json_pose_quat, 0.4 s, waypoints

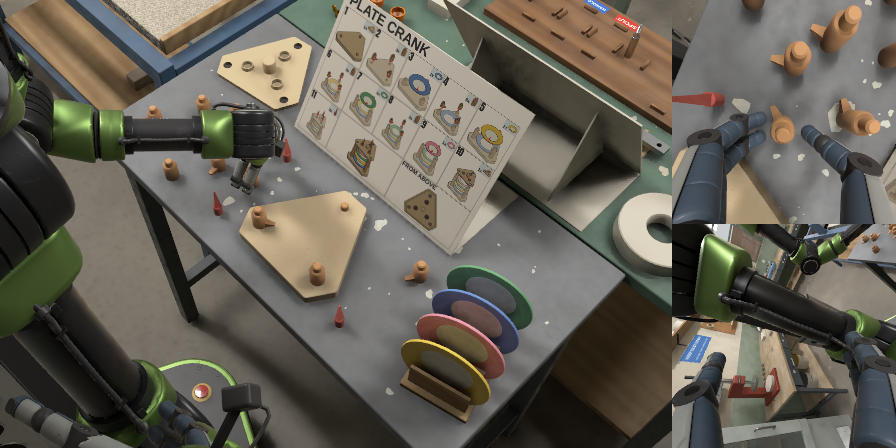R 122 -346 1420, -52 79 -32, 55 2 -84, 126, tips 0 -75 146, 12 74 147, -12 74 147. L 378 258 884, -19 18 -96, 70 71 0, 37, tips 0 28 145, 12 -27 147, -12 -27 147. Base. Camera 228 -602 2019, 19 51 -84, 94 -35 0
{"right": {"position": [0.122, -0.346, 1.420], "rotation": [0.581, -0.700, -0.413, 0.025], "gripper": 0.126, "thumb": [0.000, -0.075, 0.146], "index": [0.012, 0.074, 0.147], "middle": [-0.012, 0.074, 0.147]}, "left": {"position": [0.378, 0.258, 0.884], "rotation": [0.124, -0.378, -0.916, -0.048], "gripper": 0.037, "thumb": [0.000, 0.028, 0.145], "index": [0.012, -0.027, 0.147], "middle": [-0.012, -0.027, 0.147]}, "base": [0.000, 0.000, 0.000]}

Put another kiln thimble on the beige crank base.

{"right": {"rotation": [0.581, -0.700, -0.414, 0.025]}, "left": {"position": [0.378, 0.258, 0.880], "rotation": [0.122, -0.378, -0.916, -0.049], "gripper": 0.035, "thumb": [0.000, 0.026, 0.145], "index": [0.012, -0.024, 0.147], "middle": [-0.012, -0.025, 0.147]}}
